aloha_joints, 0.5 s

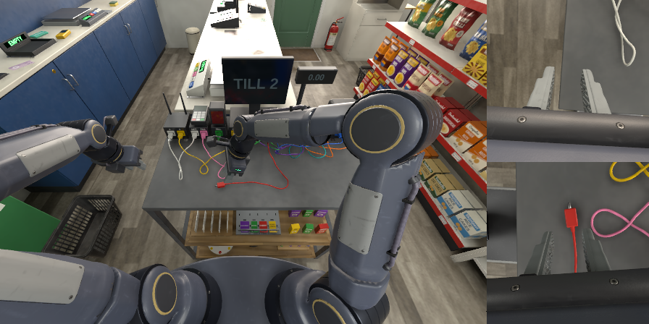R joints -28 38 2 97 0 48 -68, 423 59 955, -6 34 -94, 99 14 -1, 33. L joints 14 2 -3 112 -19 42 -8, 422 352 1010, 34 0 -94, 0 -100 0, 31. Torso joints 499. Base. Head 0 52. Camera 48 1 1506, 62 0 -79, 0 -100 0
[0.236, 0.029, -0.044, 1.960, -0.331, 0.735, -0.139, 0.28, -0.495, 0.666, 0.031, 1.688, 0.004, 0.836, -1.185, 0.30, 0.499, 0.000, 0.000, 0.000, -0.002, 0.902]

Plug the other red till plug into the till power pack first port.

[0.237, 0.030, -0.044, 1.960, -0.331, 0.733, -0.140, 0.28, -0.529, 0.723, 0.036, 1.624, 0.011, 0.861, -1.224, 0.30, 0.500, 0.000, 0.000, 0.000, -0.003, 0.899]
